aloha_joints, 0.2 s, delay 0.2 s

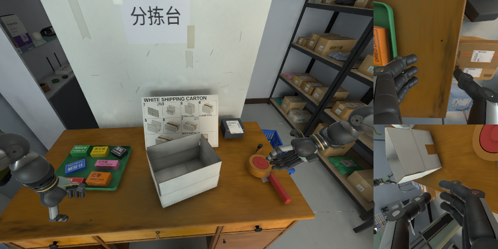R joints 80 86 -92 89 -61 48 -158, 457 -422 204, 16 75 -64, -13 -62 -77, 15, tips 0 -18 145, 23 15 146, 0 15 147, -23 15 146. L joints 74 62 -84 104 -84 -9 122, 475 353 105, 0 0 -100, -99 16 0, 64, tips 0 41 145, 23 -40 147, 0 -40 147, -23 -40 146. Torso joints 768. Base. Head -11 40. Camera 132 -17 720, 75 -15 -65, -19 -98 0
[1.293, 1.077, -1.465, 1.810, -1.464, -0.160, 2.125, 0.51, 0.000, 0.041, 0.145, 0.023, -0.040, 0.147, 0.000, -0.040, 0.147, -0.023, -0.040, 0.146, 1.394, 1.507, -1.611, 1.556, -1.057, 0.831, -2.757, 0.12, 0.000, -0.018, 0.145, 0.023, 0.015, 0.146, 0.000, 0.015, 0.147, -0.023, 0.015, 0.146, 0.768, 0.000, 0.000, 0.000, -0.193, 0.702]

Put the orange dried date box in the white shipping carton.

[1.294, 1.085, -1.463, 1.826, -1.466, -0.162, 2.134, 0.51, 0.000, 0.041, 0.145, 0.023, -0.040, 0.147, 0.000, -0.040, 0.147, -0.023, -0.041, 0.147, 1.395, 1.518, -1.610, 1.567, -1.056, 0.832, -2.758, 0.12, 0.000, -0.017, 0.145, 0.023, 0.015, 0.147, 0.000, 0.015, 0.147, -0.023, 0.015, 0.146, 0.768, 0.084, 0.013, -0.091, -0.192, 0.702]
